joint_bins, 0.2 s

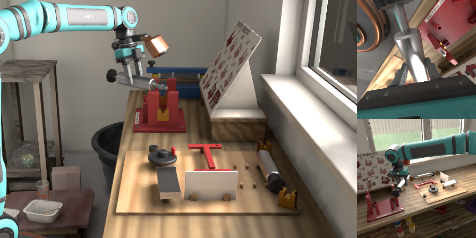R joints -74 1 96 -14 83 90, 283 568 1000, 24 -6 -97, 25 97 0, 46. Base. Camera 994 -901 1459, -32 88 -35, 94 35 2

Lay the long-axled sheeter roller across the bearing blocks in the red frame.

124 138 115 129 139 162 82 128 128 128
